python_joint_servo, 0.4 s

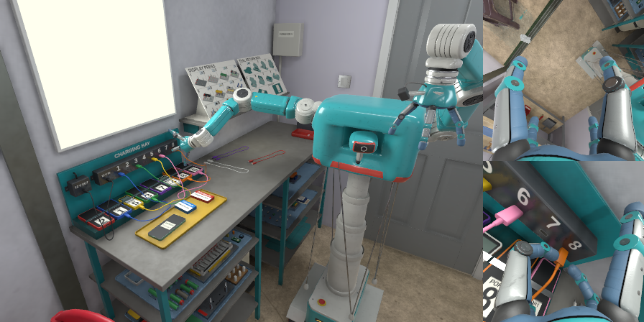R joints 51 95 -80 81 -143 72 24, 366 -831 168, 0 -89 -45, -100 0 -1, 23, tips 0 -18 111, 96 0 109, 0 18 111, -94 0 110. L joints 127 36 -104 32 -52 113 -68, 538 218 488, 0 -1 -100, 0 -100 1, 126, tips 0 73 123, 73 0 123, 0 -73 123, -73 0 123. Torso joints 515. Base. Camera 1344 216 741, -76 -50 -42, -55 84 -2
right.servo_j([0.891, 1.661, -1.394, 1.407, -2.494, 1.257, 0.424])
right.gripper.move(0.023)
right.move_thumb(0.000, -0.018, 0.111)
right.move_index(0.096, 0.000, 0.109)
right.move_middle(0.000, 0.018, 0.111)
right.move_ring(-0.094, 0.000, 0.110)
left.servo_j([2.212, 0.634, -1.809, 0.555, -0.907, 1.968, -1.192])
left.gripper.move(0.126)
left.move_thumb(0.000, 0.073, 0.123)
left.move_index(0.073, 0.000, 0.123)
left.move_middle(0.000, -0.073, 0.123)
left.move_ring(-0.073, 0.000, 0.123)
torso.move(0.515)
base.move(0.000, 0.000, 0.000)

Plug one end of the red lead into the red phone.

right.servo_j([0.975, 1.772, -1.294, 1.614, -2.197, 1.372, 0.305])
right.gripper.move(0.022)
right.move_middle(0.000, 0.018, 0.112)
right.move_ring(-0.097, 0.000, 0.108)
